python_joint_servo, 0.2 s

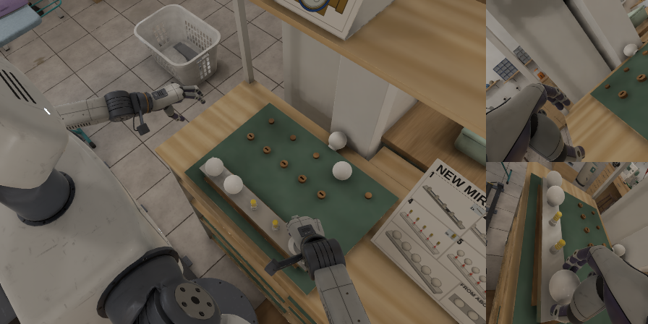R joints 35 63 -74 122 52 -38 -1, 372 -164 80, 0 -1 -100, 48 88 -1, 60, tips 15 9 124, 24 84 125, 6 84 125, -10 40 66, -21 39 59. L joints -37 54 7 120 20 -14 29, 437 353 136, 45 -10 -88, -86 20 -47, 71, tips 15 -4 124, 23 -90 125, 6 -90 125, -10 -40 66, -21 -39 60. Torso joints 871. Base. Camera 135 -373 1022, 27 45 -85, 74 -67 -12
right.servo_j([0.608, 1.096, -1.289, 2.125, 0.903, -0.670, -0.017])
right.gripper.move(0.060)
right.move_thumb(0.015, 0.009, 0.124)
right.move_index(0.024, 0.084, 0.125)
right.move_middle(0.006, 0.084, 0.125)
right.move_ring(-0.010, 0.040, 0.066)
right.move_little(-0.021, 0.039, 0.059)
left.servo_j([-0.649, 0.948, 0.127, 2.091, 0.351, -0.251, 0.514])
left.gripper.move(0.071)
left.move_thumb(0.015, -0.004, 0.124)
left.move_index(0.023, -0.090, 0.125)
left.move_middle(0.006, -0.090, 0.125)
left.move_ring(-0.010, -0.040, 0.066)
left.move_little(-0.021, -0.039, 0.060)
torso.move(0.871)
base.move(0.000, 0.000, 0.000)

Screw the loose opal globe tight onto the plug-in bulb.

right.servo_j([0.795, 1.073, -1.437, 2.023, 1.350, -0.680, -0.607])
right.move_index(0.024, 0.085, 0.125)
right.move_ring(-0.010, 0.040, 0.065)
right.move_little(-0.021, 0.039, 0.060)
left.servo_j([-0.650, 0.948, 0.127, 2.089, 0.352, -0.248, 0.514])
left.move_thumb(0.015, -0.003, 0.124)
